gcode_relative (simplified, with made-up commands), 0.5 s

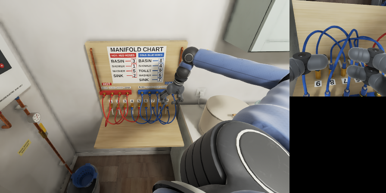R 462 -718 381, 22 4 -97, 72 67 19, 29, tips 0 -26 158, 15 25 160, -15 25 160. Base. Head -48 37. Camera 110 -77 976, 53 -59 -60, -74 -67 0

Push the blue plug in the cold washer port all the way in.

G91 G1 X-68.2 Y84.0 Z-2.7 A3.0 B-4.3 C0.0 S29.3
